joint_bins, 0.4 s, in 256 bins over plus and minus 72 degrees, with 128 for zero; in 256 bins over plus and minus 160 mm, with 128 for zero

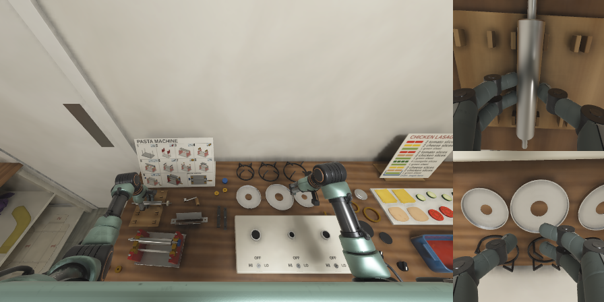R joints -1 24 112 23 -96 -83, 457 -329 192, 23 0 -97, -3 100 -1, 24, tips 0 -21 146, 12 20 147, -12 20 147. L joints 13 22 65 22 -79 -10, 465 421 29, 0 0 -100, -100 0 0, 18, tips 0 17 144, 12 -18 146, -12 -18 146. Torso joints 945. Base. Head 0 49. Camera 131 0 843, 65 0 -76, 0 -100 0

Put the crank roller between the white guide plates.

128 128 128 128 128 128 48 128 128 128 128 128 128 128 128 128 126 130 136 129 123 130 6 128 128 128 128 129 127 128 129 127 128 128 128 128 128 128
